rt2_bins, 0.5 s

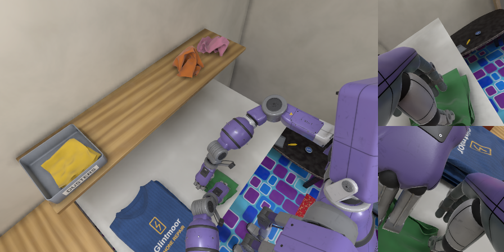R 439 95 851, -6 -14 -99, 5 99 -14, 31, tips 15 24 124, 21 69 125, 4 70 125, -12 70 122. L 347 97 851, -5 -18 -98, -3 98 -17, 31, tips 15 -24 125, 21 -70 125, 4 -69 125, -13 -70 121. Base. Camera 304 392 1826, 36 -42 -83, -76 -65 0

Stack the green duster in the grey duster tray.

0 137 82 139 134 130 72 164 128 127 128 128 129 128 128 129 128 128 129 128 134 141 136 138 132 177 162 128 129 128 129 127 129 128 127 128 128 127 128 128 128 128
